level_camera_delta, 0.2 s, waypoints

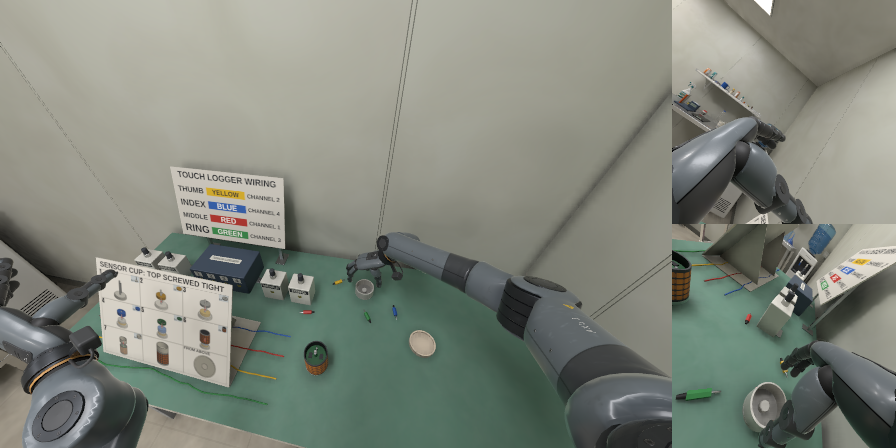R 100 706 523, 1 100 0, -95 1 32, 83, tips 17 -3 124, 28 96 124, 6 97 125, -13 40 67. L -433 308 240, -25 3 97, 90 38 22, 96, tips 17 13 122, 29 -106 123, 6 -107 125, -18 -107 121. Base. Camera 777, 0 65 76, 100 0 0

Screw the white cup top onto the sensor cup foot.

R501527499500500500501t500500500i500501501m500500500r500500499 L500500501 B500500500
